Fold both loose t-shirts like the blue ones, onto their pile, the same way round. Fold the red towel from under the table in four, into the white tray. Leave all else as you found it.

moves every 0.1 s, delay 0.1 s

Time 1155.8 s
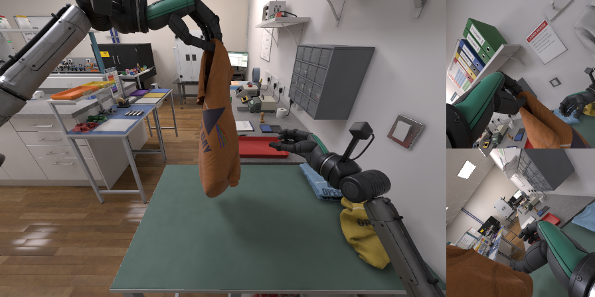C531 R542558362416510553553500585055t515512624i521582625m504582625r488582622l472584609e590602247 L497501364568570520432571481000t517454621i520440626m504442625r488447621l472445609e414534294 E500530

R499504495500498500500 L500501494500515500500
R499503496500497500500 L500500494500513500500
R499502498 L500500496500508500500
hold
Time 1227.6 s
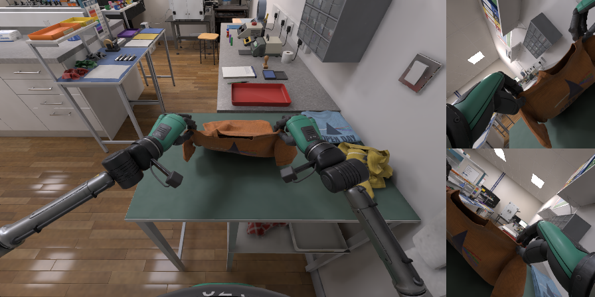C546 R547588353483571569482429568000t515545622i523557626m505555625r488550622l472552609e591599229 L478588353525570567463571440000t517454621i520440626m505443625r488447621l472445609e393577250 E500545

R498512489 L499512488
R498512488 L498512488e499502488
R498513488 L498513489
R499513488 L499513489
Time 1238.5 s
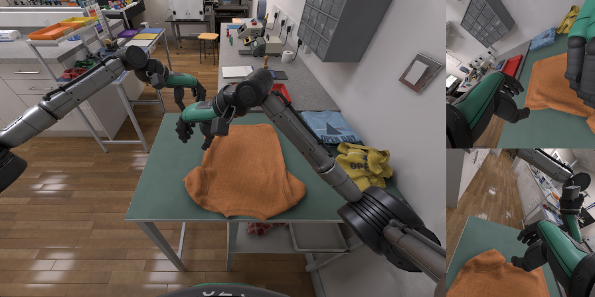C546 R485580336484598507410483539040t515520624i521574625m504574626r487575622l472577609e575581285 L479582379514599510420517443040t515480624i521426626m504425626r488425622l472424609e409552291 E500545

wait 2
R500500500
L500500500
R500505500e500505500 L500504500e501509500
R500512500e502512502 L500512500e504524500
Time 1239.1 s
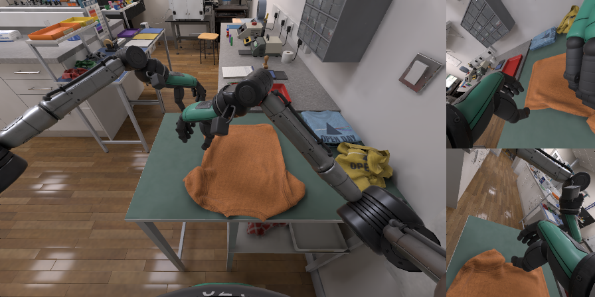C546 R485581336484598507410483539040t515520624i521574625m504574626r487575622l472577609e575581285 L479582379514599510420517443040t515480624i521426626m504425626r488425622l472424609e409552291 E500545

R500520500e503519503 L500521500e505536501
R500525501e504522503 L500526501e505539501
R500527501e504523502 L500527501e505538501
R500522500e503522503 L500523500e503533501
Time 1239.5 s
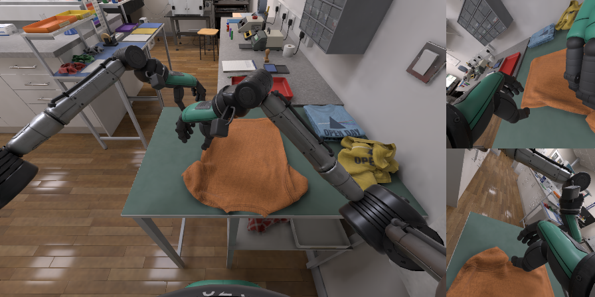C547 R485582335484598507410483539040t515520624i521574625m504574626r487575622l472577609e576581284 L479583377514599509420517443040t515480624i521426626m504425626r488425622l472424609e411558290 E500545

R500519500e502521504 L500520499e502530502
R500519499e502521505 L500518500e502529502
R500520499e502521505 L500519500e502529502
R500519500e502521505 L500518500e502529502
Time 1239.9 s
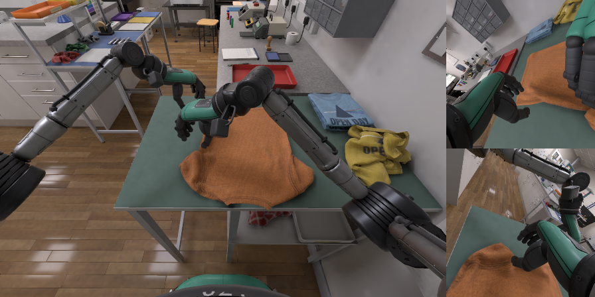C549 R485582332484598507410483539040t515520624i521574625m504574626r487575622l472577609e577581283 L479583375514599509419517443040t515480624i521426626m504425626r488425622l472424609e413562288 E500545

R500515500e502519507 L500515500e502528503
R500509500e501515508 L500509499e503525503
R501502499e501506505 L500501499e503514502
R500498499
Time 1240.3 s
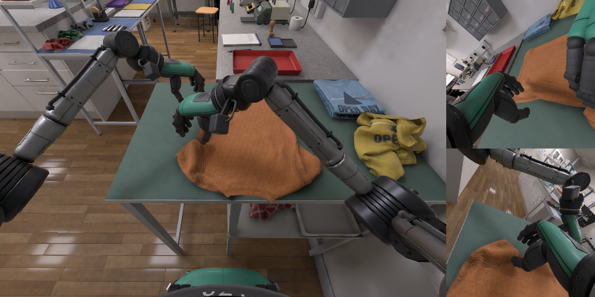C551 R485579329484598507410483540040t515520624i521574625m504574626r487575622l472577609e578579282 L479580371514599509420517443040t515480624i521426626m504425626r488425622l472424609e414564285 E500545

R500499499
hold
hold
R492506500499499498500t500499500i500501500m500501500r500501500l500501500 L503508515499501502500
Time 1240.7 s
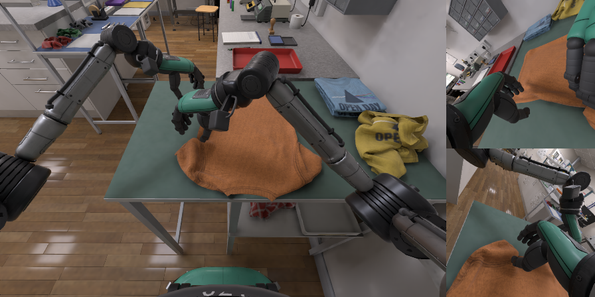C551 R485578329484598507410483539040t515520624i521574625m504574626r487575622l472577609e578579283 L479579371514599510419517443040t515480624i521426626m504425626r488425622l472424609e414564286 E500545

R483510499498498496500 L505514530498502503500
R479512499498497495500 L507516536498502504500
R480511499498497495500 L506516536498502504500
R481510498498497495500e486492510 L506514534499502504500
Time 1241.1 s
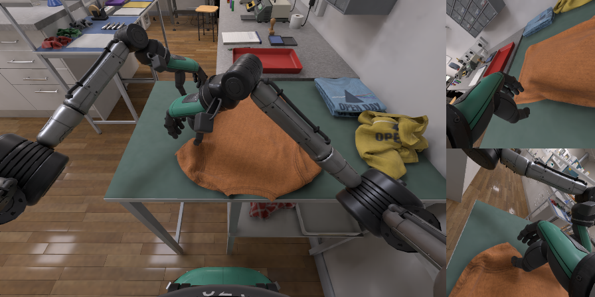C551 R479581328489599504408488537041t515519624i521575625m504575626r487576622l472578609e573578285 L480584381511599506418512445040t515480624i521426626m504425626r488425622l472424609e423560292 E500545

R482510498499498496500e491488512 L506513531499502504500
R488507499499499497500e495490508 L504509521
hold
R499500499 L500500502
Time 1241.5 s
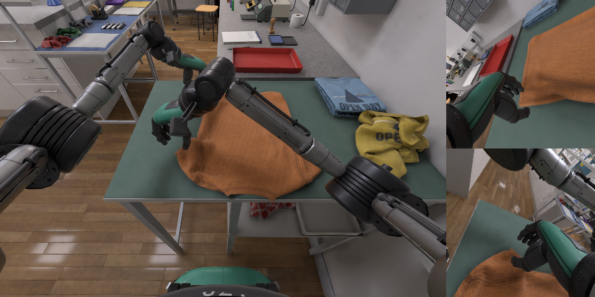C551 R472585327495600502406495535041t515519624i521575625m504575626r487576622l472578609e568574289 L482589393506600503416507447040t515480624i521426626m504425626r488425622l472424609e439550300 E500545

hold
hold
L500500500
hold
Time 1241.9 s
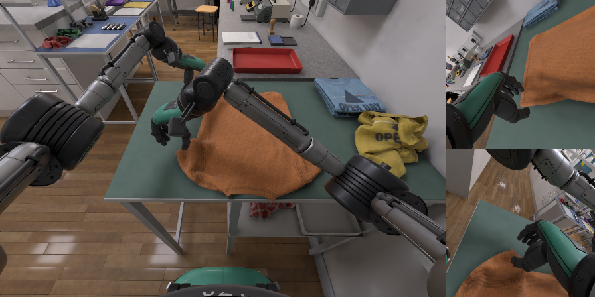C551 R472586327496600501406495534041t515519624i521575625m504575626r487576622l472578609e568574289 L482590394506600504416507447040t515480624i521426626m504425626r488425622l472424609e440549301 E500545

hold
R501500499
hold
hold
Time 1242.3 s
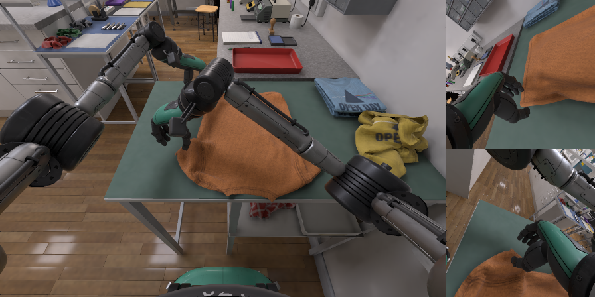C551 R472586327495600501406495535041t515519624i521575625m504575626r487576622l472578609e568574289 L482590394506600504416507447040t515480624i521426626m504425626r488425622l472424609e440550301 E500545

R500506500i500499500m500499500r500499500l500499500 L501504500
R500512500 L501509500500500501500
R501515500 L501511500
R501515501500500499500 L501510499
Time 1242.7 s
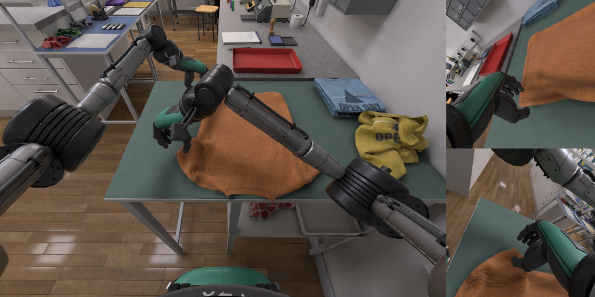C551 R473590327495600501406495535040t515519624i521574625m504575626r487575622l472577609e569575288 L482593394505600504416507447040t515480624i521426626m504425626r488425622l472424609e441550300 E500545

R501514501 L502510499499500500500
R501514500 L501510500
R501515500 L501510500500500501500
R501514500 L502510500
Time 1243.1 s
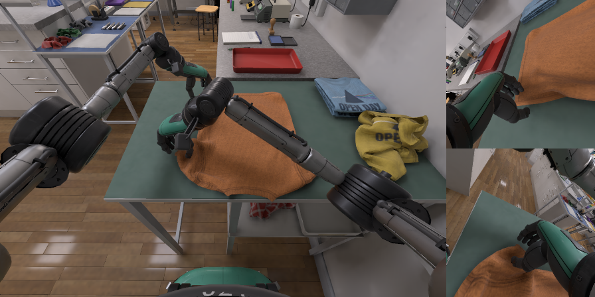C551 R473596328496600501406496534040t515519624i521574625m504574626r487575622l472577609e569577287 L483597394505600503416506447040t515480624i521426626m504425626r488425622l472424609e442551300 E500545

R500508500 L501506500
Rt500501500
Lt501500500
Rt501500500
hold
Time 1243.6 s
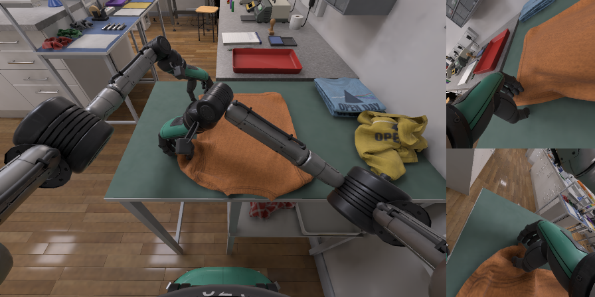C551 R473597328497600501406496535040t514519624i521574625m504574626r487575622l472577609e569578286 L483598394504600504416505447040t514481624i521426626m504425626r488425622l472424609e443551301 E500545

Rt502501500 Lt502500501
hold
Rt502500501m500499500r500499500 Li500502500m500501500r500501500l500501500
Rt501501501i500499500r500496500l500496500 Lt501497499i500503499m500502499r500505500l500505500
Rt501506499i500497499m500498499r500494500l500493500 Lt501492499i500505499m500503499r500507500l500507500
Rt501502500i500498500m500499500r500499500l500499500 Lt501498500i500501500m500502500r500501500l501500500
Rt501504500m500498500r500497500l501497500 Lt501498500i500499500r500498500
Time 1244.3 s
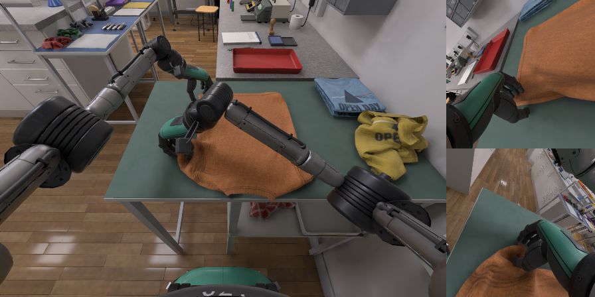C551 R473598328497600501406497535038t514520624i521572625m504573625r488570622l472572609e569577286 L483598394504600503416505447036t514480624i521430625m504427625r488431622l472429609e443551301 E500545

Rt501509499i500497500m500498500 Lt501497500i500500501m500502500r500499500l500498500
Rt501501500i500499500m500499500r500499500l500499500 Lt501495500i500502500m500501500r500505500l500505500
Rt501510498i500495499m500497499r500497500l500497500 Lt501490498i500505499m500501499
Rt502517497i500493499m500495499 Lt502486497i500507498m500503499r500505500l500505500
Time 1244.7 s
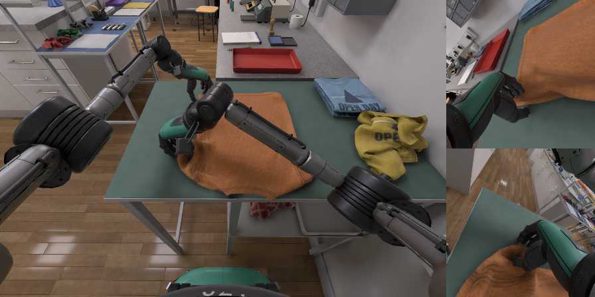C551 R473598328497600501406497535035t514521624i521570625m504571625r488569622l473571609e569578286 L483598394504600503416505447035t514480625i521430625m504429625r488431622l473429609e443551301 E500545

Rt502521495i500491498 Lt501496500i500501500m500503500r500499500l500499500
Rt502520495i499492498m500495499r500498500l500498500 Lt500500501m500500501r500501500l500502500
Rt501512497m500496499r500496500l500496500 Lt500497500i500501500m500501500r500502500
R500502500500500500500t500501501i500499501m500497500l500496500 Lt501492498i500505499m500502499r500504500l500504500
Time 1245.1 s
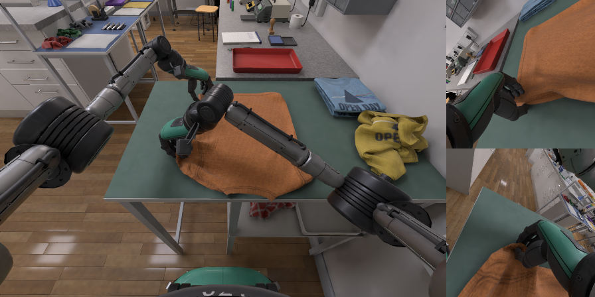C551 R473598328497600501406496535006t516541620i520560623m504565624r488565622l472567609e569578286 L483598394504600503416505447024t515471624i521433625m504431625r488434622l473432609e443551301 E500545

R500501500t499495502i500501501r500496500l500496500 Lt500494499
Rt499493503r500497500l500497500 Lt500498500i500502500m500501500r500502500l500502500
Rt499492503i500501501r500497500l500497500 Lt499503501l500502500
Ri500502501m500500501r500499500l500499500 Lt500501500i500501500m500501500r500502500
Rt499490503i501504501m500502501r500505500l500504500 Lm500501500
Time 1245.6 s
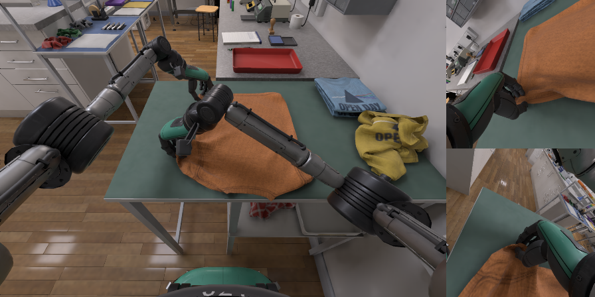C551 R473598328497600501406496535008t516539621i520561624m504563624r488560622l472562609e569578286 L483598394504600504416506447017t516467623i521436624m504433624r488437622l473436609e443551301 E500545

Rt499489504i501503501m500501501l500505500 Lt500496499i500504499m500503500l500501500
Rt499489504r500502500l500502500 Lt501491498i500506499m500503500
Rt499494502i500499500r500496500l500496500 Lt501486496i500509498m500505499
Rt500501500i499495499m500497499r500494500l500494500 Lt501487496i500509498m500505499r500502500l500502500
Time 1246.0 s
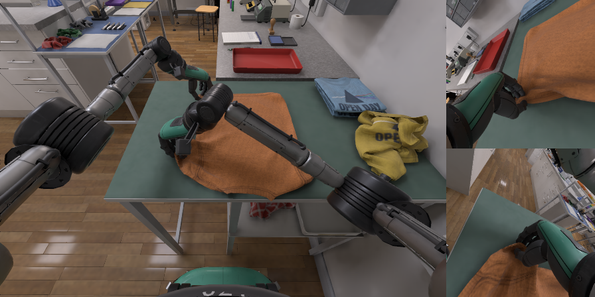C551 R473598328496600502406496534012t516537623i521564625m504564625r488564622l472566609e569578286 L483599394505600504416506447008t516461621i521440624m504435624r488439622l473437609e443551301 E500545

Rt501507498i499492498m500495499 Lt501490496i500507498m500505499r500503500
Rt501512496i499491497m500494498 Li500507498m500504499r500503500l500503500
Rt501514495i500492497m500495498r500498500 Lt501491497i499508498r500502500
Ri500493498m500496499l500499500 Lm500503500r500502500l500502500
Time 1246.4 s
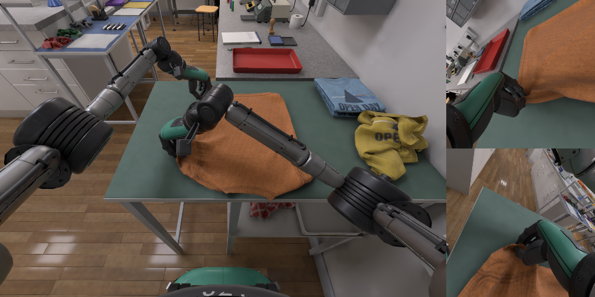C551 R473598328497600501406497535002t516542621i520558624m504559624r488559622l472560609e569578286 L483599394504600504416506447000t517456620i521442624m504440623r488442622l472439609e443551301 E500545

Rt501512495 Lt501490496i499509498m500503500r500502500l500502500
Rt501512495i500491497r500498500l500498500 Lt501489496i500509497m500503500r500502500l500502500
Rt501512495m500497499 L500502501t501488495i500510497m500503499r500502500l500503500
Rt501513495l500498500 Lt501487495m500503499r500502500
Ri499490497 Li499511496m500503499
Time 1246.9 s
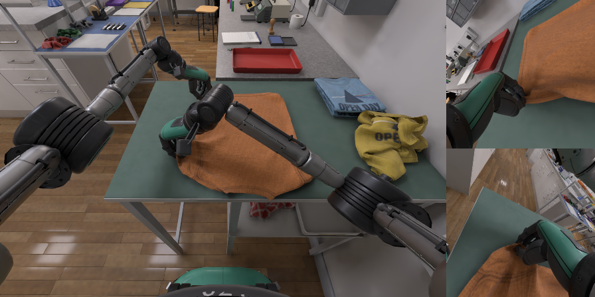C551 R473598328497600501406497535000t516543621i521558624m504557624r488556622l472558609e569578286 L483598394504600504416506447000t517457621i521443625m504443624r488445622l472443609e443551301 E500545

Rr500499500 Lm500503499r500502500l500501500
Rl500499500 Lt501486494m500503499l500501500
Rt501514494i499489496m500497499r500499500
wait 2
Rr500499500 Li500512496m500503499
Rm501497499l500499500
hold
Lr500501500l500501500
Lt501485494m500503499
R498501500 L499501500
R495498500 L498498500
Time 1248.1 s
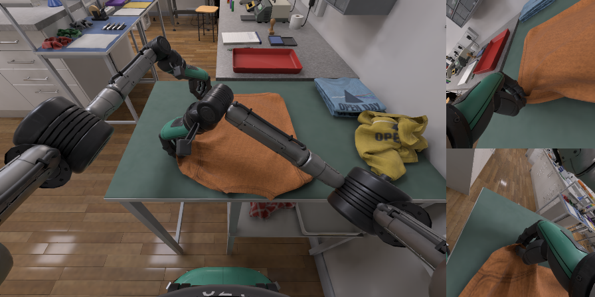C551 R473598328497600501406496535000t516543622i520558625m504556624r488554622l472555609e569578286 L483598394504600504416506447000t517457622i521443625m504445624r488448622l472445609e443551301 E500545

R493495499 L497496500i499513495l500501500
R493492498 L497493500t501485493m500503499r500501500
R493491497 L497492500
R494492497 L498492500
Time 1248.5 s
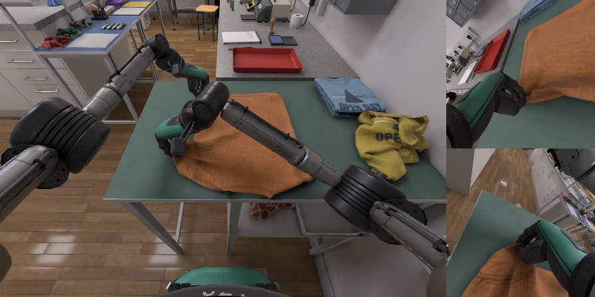C551 R471596327497600501406497535000t516543622i520558625m504556624r488554622l472555609e568577286 L482597394504600503416505447000t517456622i521443625m504445623r488448622l472446609e442551300 E500545

R495495498 L499494500
hold
R500499500
hold
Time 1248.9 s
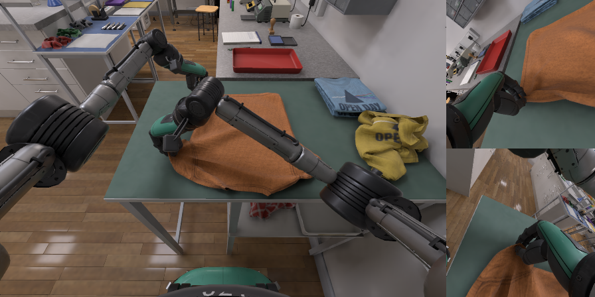C551 R469594326497600501406497534000t516543622i520558625m504556624r488554622l472555609e566576287 L482594394504600503416505447000t517456622i521443625m504446623r488449622l472446609e441550301 E500545

L500500499
hold
hold
hold
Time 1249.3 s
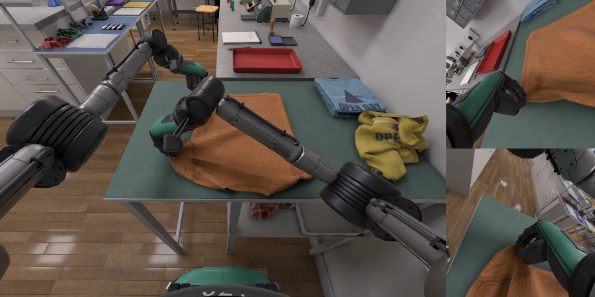C551 R469594326497600501406497535000t516543622i520558625m504556624r488554622l472555609e566576287 L482595394504600503416505447000t517456622i521443625m504446623r488449622l472446609e441550300 E500545

R503494499500499500500 L501500500
R507488499 L502499501
R509486499 L504497501500499499500
R509488499 L505496500
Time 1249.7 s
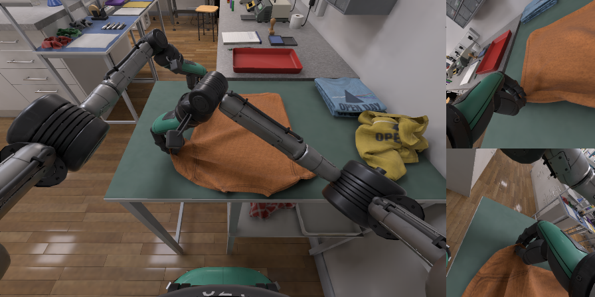C551 R471591326497600501406497534000t516543622i520558625m504556624r488554622l472555609e567576288 L482594394504600503416506446000t517456622i521443625m504446623r488449622l472446609e442550301 E500545

R509490500 L505496499
R510490500 L505496499
R512491500 L506496500
R513491499 L507496500501500500500
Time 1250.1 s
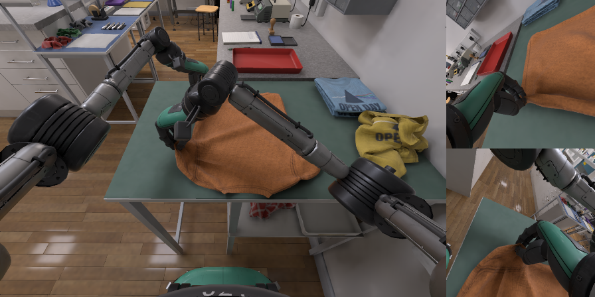C551 R475586326497600501406497534000t516543622i520558625m504556624r488554622l472555609e570574288 L484593394505600503416506446000t517456622i521443625m504446623r488449622l472446609e442550301 E500545

R514492499 L507496500
R515493500499499500500 L507497500500499499500
R516494500 L508497500500499499500
R516494500 L508497500
